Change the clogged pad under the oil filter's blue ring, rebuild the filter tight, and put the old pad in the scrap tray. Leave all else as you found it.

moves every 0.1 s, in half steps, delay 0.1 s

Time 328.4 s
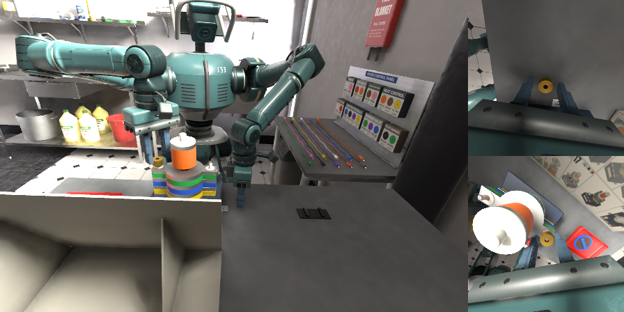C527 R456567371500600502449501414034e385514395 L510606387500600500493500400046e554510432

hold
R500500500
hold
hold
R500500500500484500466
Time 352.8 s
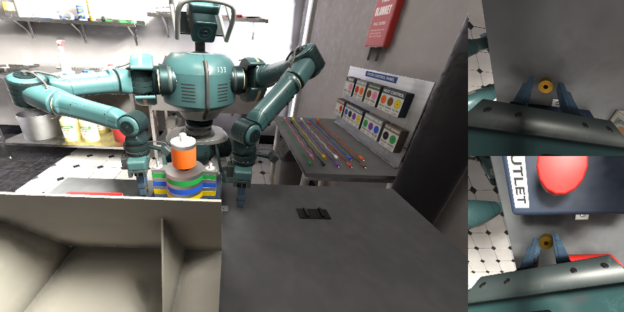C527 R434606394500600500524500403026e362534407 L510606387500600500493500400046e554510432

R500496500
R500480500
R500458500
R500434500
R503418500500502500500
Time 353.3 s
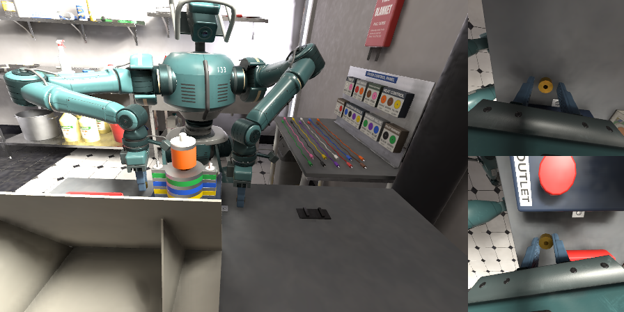C527 R434598394500600499523499403026e361532407 L510606387500600500493500400046e554510432

R509412495500510500500
R515412486500518500500
R523414472501532501500e527462480
R537416460503548500500e539458471
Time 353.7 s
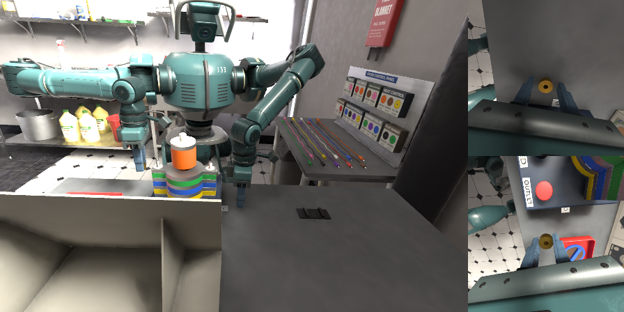C527 R437580391500600500510500401026e363525406 L510606387500600500493500400046e554510432

R551420444500568500500e556454463
R561426431500582500500e569456460
R566432427500588500500
R563442433499582499500
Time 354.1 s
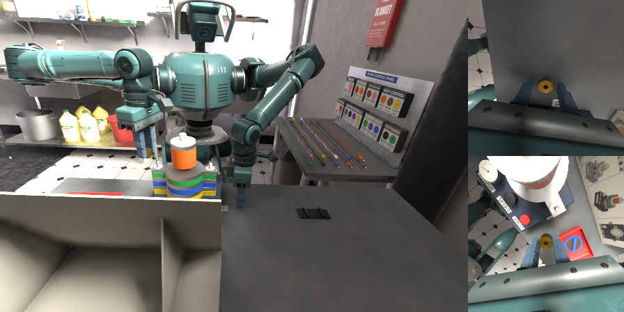C527 R449564378500600501457501410026e377516398 L510606387500600500493500400046e554509432

R545472452497560500500
R528500471499536499500
R512512486500516500500
hold
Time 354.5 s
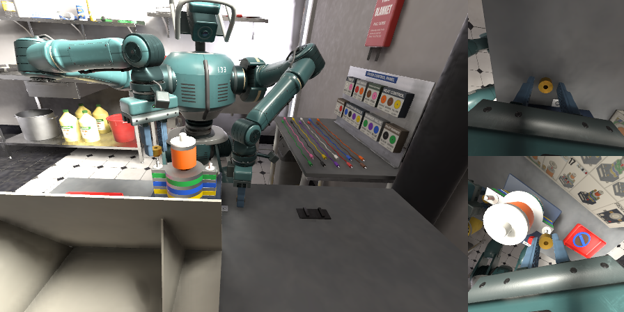C527 R456562370500600500431500428026e385514395 L509606387500600500493500400046e554510432

hold
hold
hold
R500508500
R500514500
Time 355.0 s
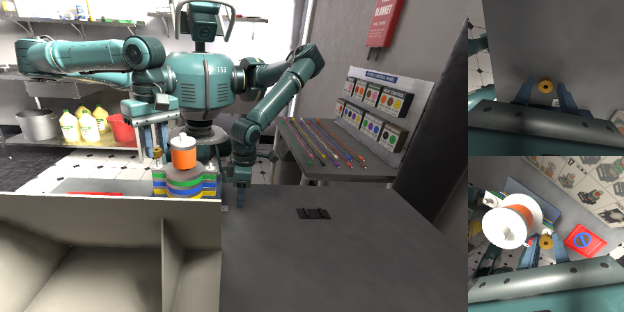C527 R456562370500600500431500427026e385514394 L510606387500600500493500400046e554510432

R499518499500502500500
R499518499
R500518500
R501516501500506500500
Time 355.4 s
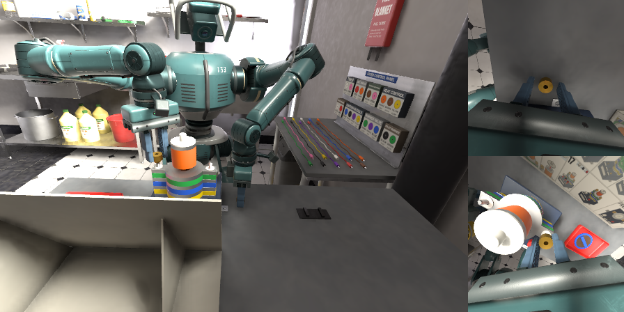C527 R456566370500600500431500428026e385516394 L510606387500600500493500400046e554510432

R500508500500544500500
R500504500500584500500e500488503
R500504500500608500500
R500502500500604500500
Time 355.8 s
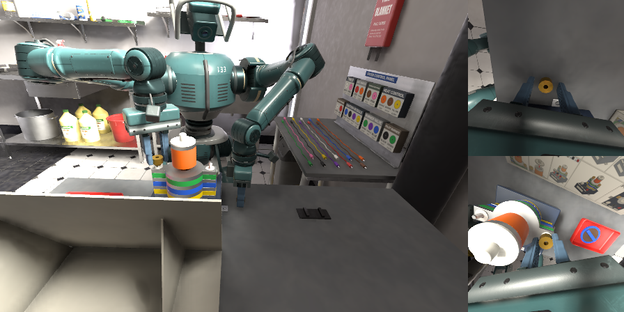C527 R456567370500600500408500460026e385514395 L510606387500600500493500400046e554509432

R500502500500568500500
hold
hold
hold
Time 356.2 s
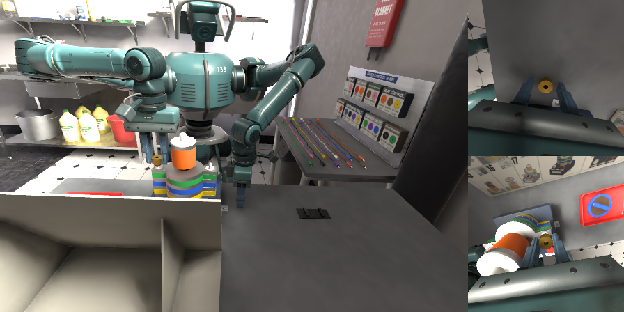C527 R456567370500600500400500499026e385514395 L510606387500600500493500400046e554510432

R501504499500500500510
R501504499500500500508
R500502500
hold
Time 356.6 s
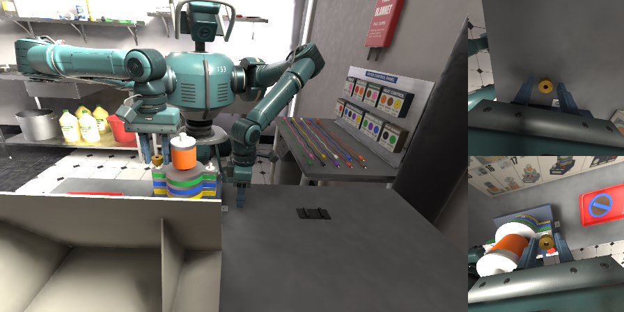C527 R456567370500600500400500499034e385514395 L510606387500600500493500400046e554509432

R496498493
R488496478
R480498473
R471500478
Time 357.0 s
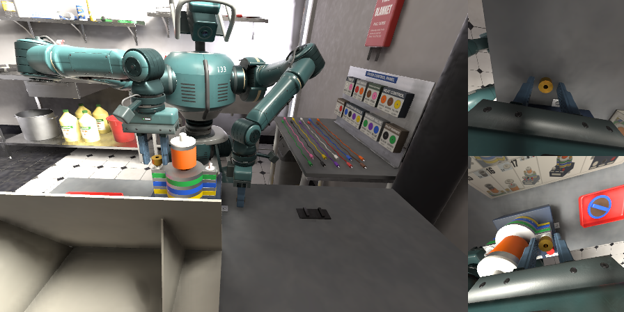C527 R455567368501600500400501499035e384514395 L510606387500600500493500400046e554509432

R462500489
R457502504
R468502522
R482502533
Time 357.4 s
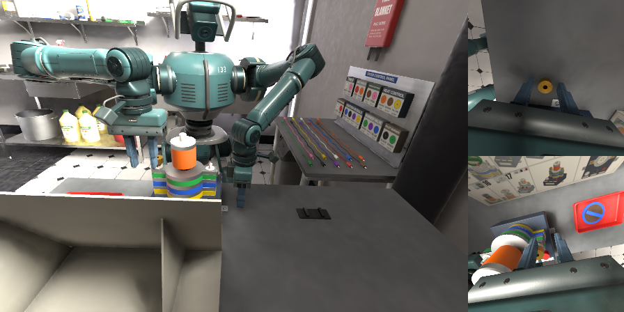C527 R447567366501600499400501500033e379516397 L509606387500600500493500400046e554509431

R496502542
R506502544
R514502536
R526502525
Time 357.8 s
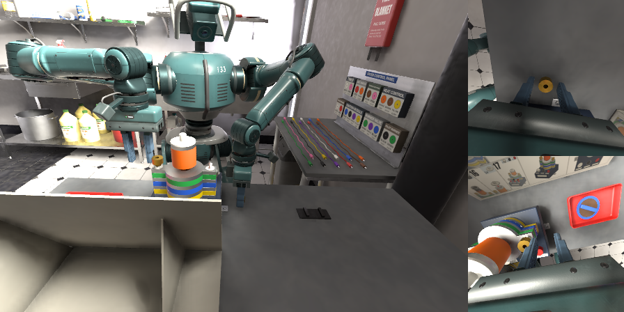C527 R446567372500600499400500500032e376516399 L509606387500600500493500400046e554509431

R541502514
R547502497
R536502477e530490488
R520500462
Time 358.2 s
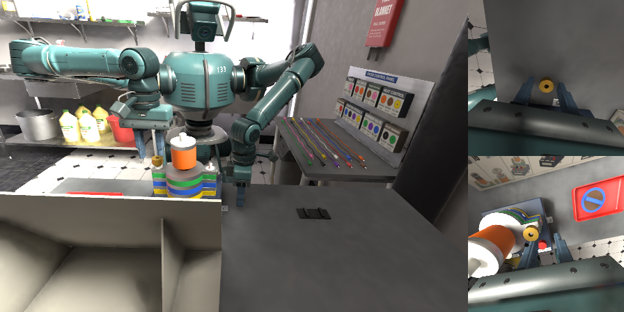C527 R454567375500600501400500498034e382514396 L510606387500600500493500400046e554510432

R504500455
R496500457
R487500466
R474502475
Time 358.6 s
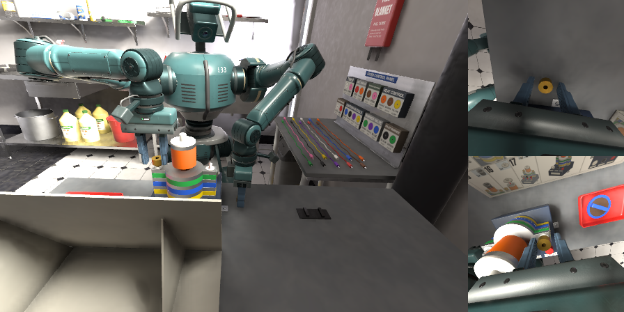C527 R455567368501600501400501498035e384514395 L510606387500600500493500400046e554510432

R462502489
R457502504
R468502522
R482502533
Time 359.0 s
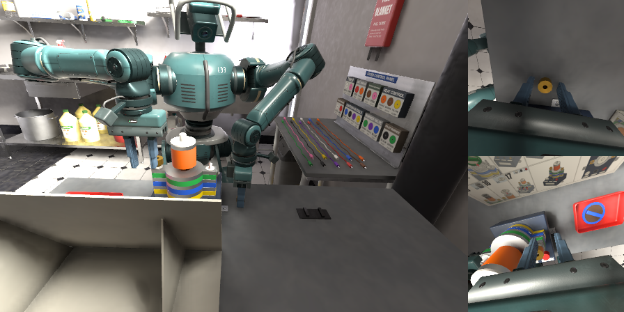C527 R448567365501600499400501500034e379515397 L509606387500600500493500400046e554510432

R495502541501498501500
R504502543
R514502536
R528502526
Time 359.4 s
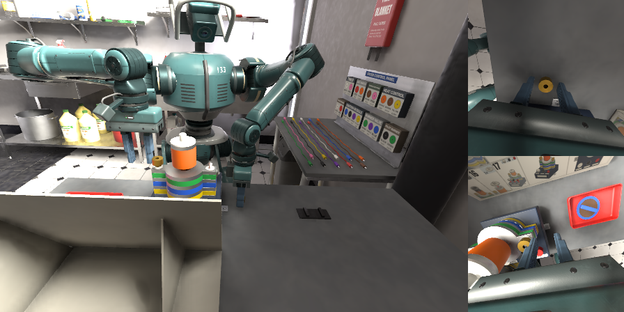C527 R446567372500600499400500500033e376515399 L509606387500600500493500400046e554510432

R541504514
R547504497
R535502478
R520502462
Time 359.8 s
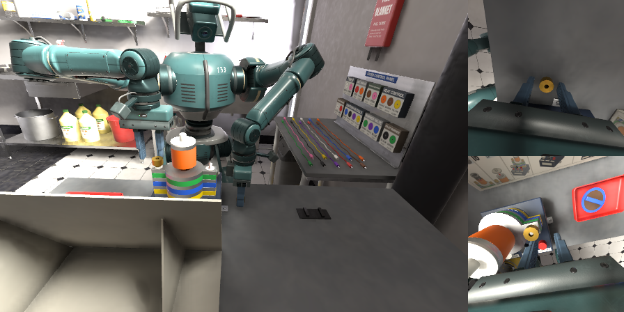C527 R453568376500600501400500498034e382515396 L510606387500600500493500400046e554510432

R504502455
R494502459
R485502467
R474502475
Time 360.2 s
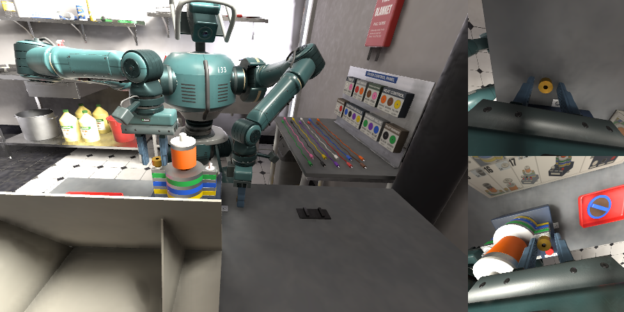C527 R455568368501600500400501499035e384515395 L510606387500600500493500400046e554510432

R464502488
R456502503e470498515
R465502522
R482502533
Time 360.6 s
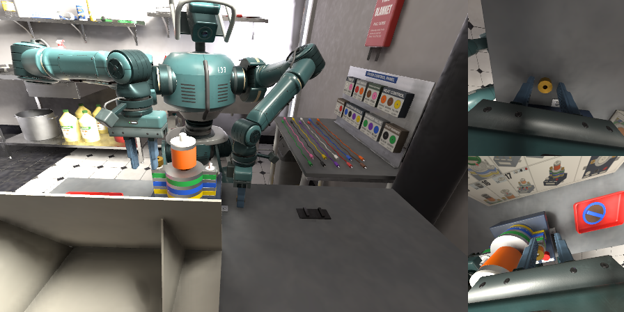C527 R448568365501600499400501500034e378515397 L509606387500600500493500400046e554509431

R497502541
R504502543
R502502534
R487502518
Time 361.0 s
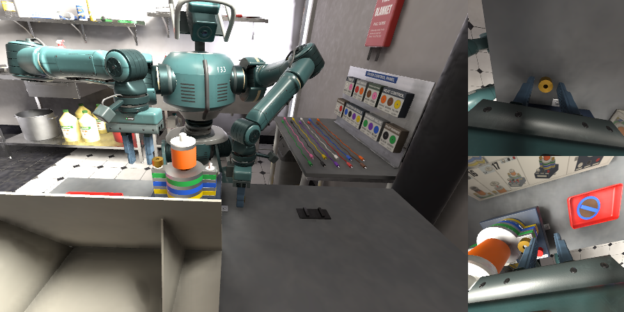C527 R446568373500600499400500500033e375516399 L509606387500600500493500400046e554510432

R483502508
hold
hold
hold
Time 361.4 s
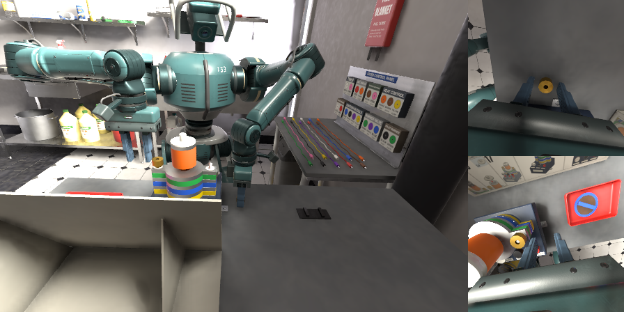C527 R444568374500600500400500499034e373516400 L510606387500600500493500400046e554510432

L500500500500500500460
L500500500500500500460
L500500500500500500460
L500500500500500500464
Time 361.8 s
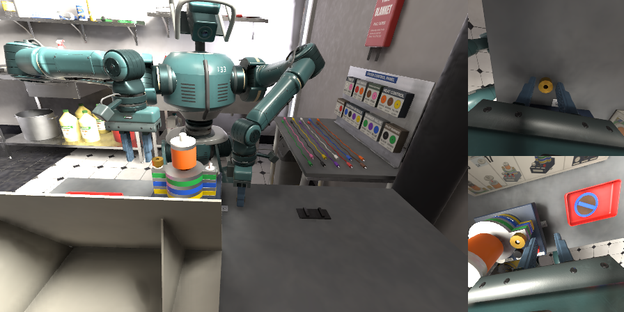C527 R444568374500600500400500499034e373516400 L510606387500600500493500400027e554509432

hold
hold
R499496501 L500496500
R499480501 L500478500
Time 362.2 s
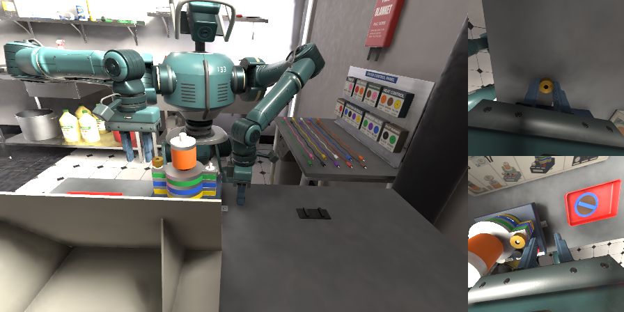C527 R444568374500600500400500499034e373516400 L510605387500600500493500400026e554509432

R497462503500492500500 L500456500
R489456505500460500500 L500432500
R477462508500424500500 L500416500
R469472510500402500500e477500516 L500408500
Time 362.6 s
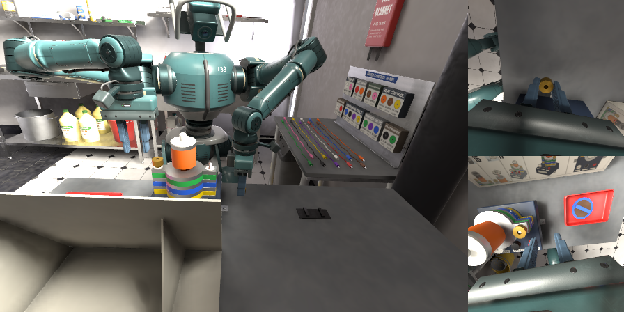C527 R442560375500600500404500472034e372515402 L510593387500600499494499400026e555503435

R467482512500394500500e474502519 L497408500500504500500
R468486513500392500500 L490412493500510500500
R468488513500392500500 L478416482500520500500
R467488512500392500500 L456418468501540499500
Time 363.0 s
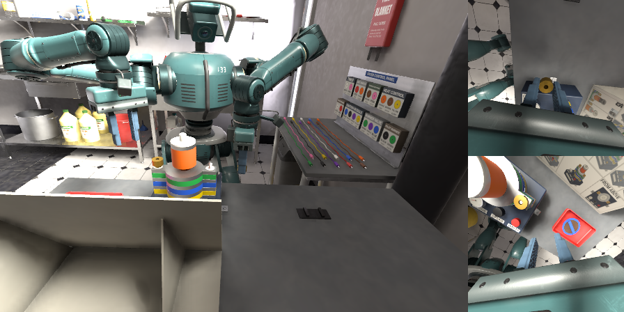C527 R435557377501600500450500413034e366516405 L507574385500600499486499401026e555496439

R466488510501394501500 L438422454500558500500
R469488510500392500500e478506518 L424434443500570500500
R470488512500392500500e480502519 L423450441500572500500
R467488512500392500500 L440480457500556500500
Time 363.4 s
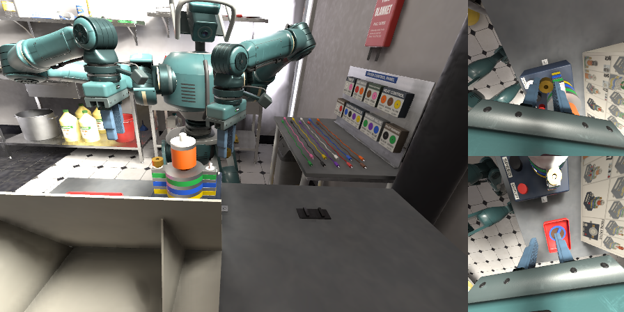C527 R428554379501600500525500403034e361518409 L493560374500600500443501418026e540498432

R467486512500394500500 L467506474499532501500
R474488511500406500500 L488512487499514501500
R479490509500424503500 L496506496
R487496504501456501500
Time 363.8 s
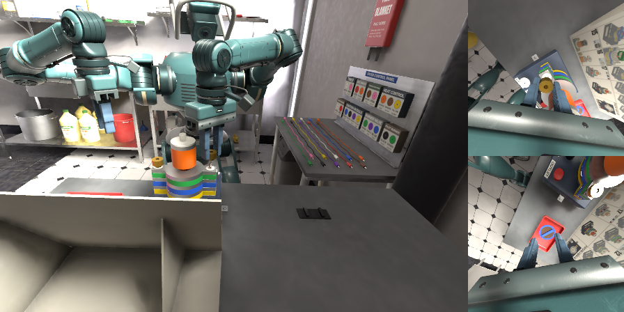C527 R422551382500600500579500439034e358520412 L488561371500600500431500427026e535501429

R496498501500482500500
R500500500
hold
hold
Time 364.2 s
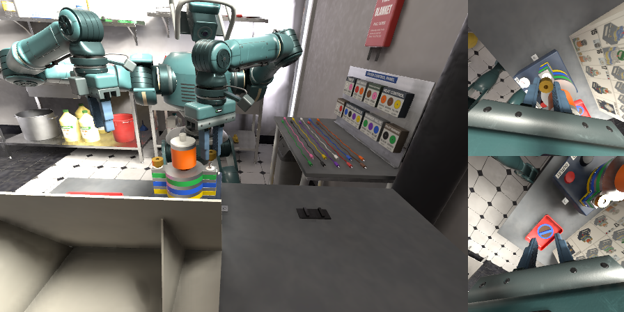C527 R422551382500600500584500446034e357521413 L488561371500600500431500427026e535501429

L500506500
L499514499
L499518499
L500518500
L500518500
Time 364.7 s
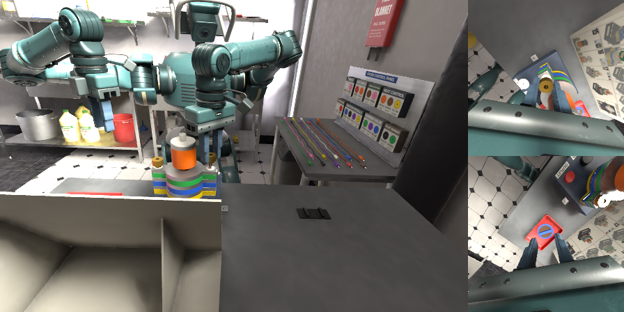C527 R422551382500600500584500445034e357521413 L488564371500600500431500427026e536503429

L500516500500508500500
L500510500499544499500
L503504500499584499500
L501504499500608500500
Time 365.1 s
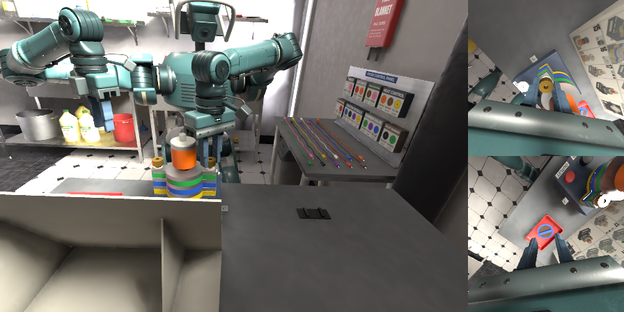C527 R422551382500600500584500445034e357521413 L488566371500600500418500442026e536505428

L501504499500606500500
L501504499500568500500
hold
hold
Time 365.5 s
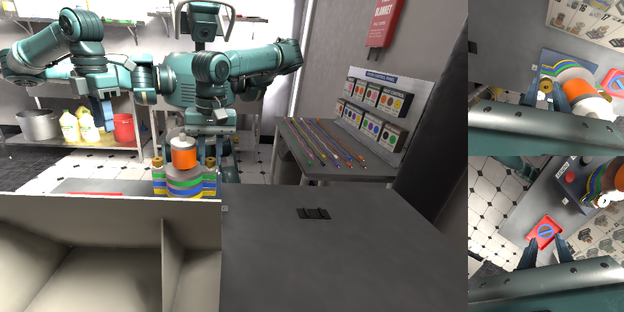C527 R422551382500600500584500445034e357521413 L488566371500600500400500498026e537507427

hold
L501504499500500500510
L501504499500500500508
hold
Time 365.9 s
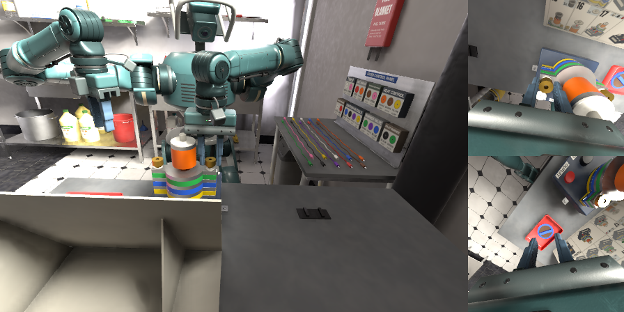C527 R422551382500600500584500445034e357521413 L488567370500600500400500498034e537507427

hold
L504498510
L511496523
L520494527
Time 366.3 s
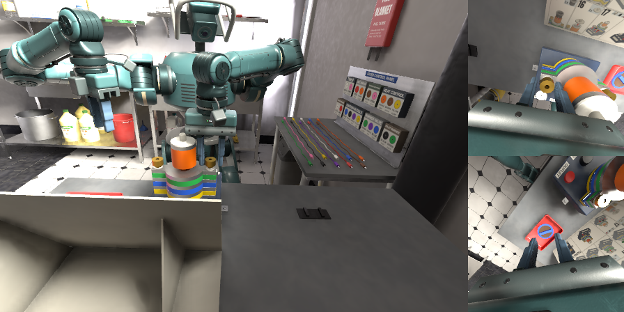C527 R422551382500600500584500445034e357521413 L489567372500600500400500498034e540506428

L528496523
L537498510499500499500e528488512
L543498493e524492511
L535498478
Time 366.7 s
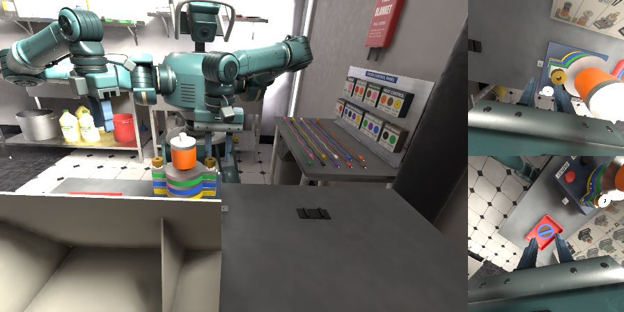C527 R422551382500600500584500445034e357521413 L495567376500600500400500499034e546504430

L519498465
L506498456
L494498456
L484498466
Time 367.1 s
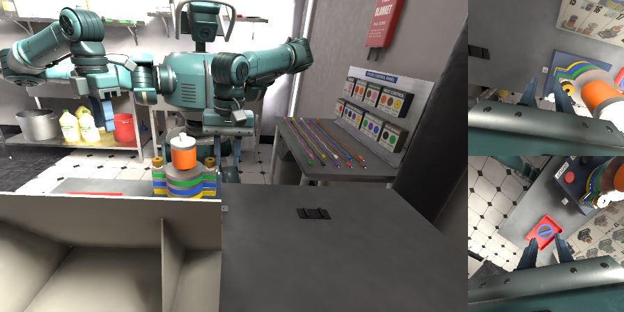C527 R422551382500600500584500445034e357521413 L498567369501600500400501499033e543507429

L472498477
L459498489
L455498504
L463498522
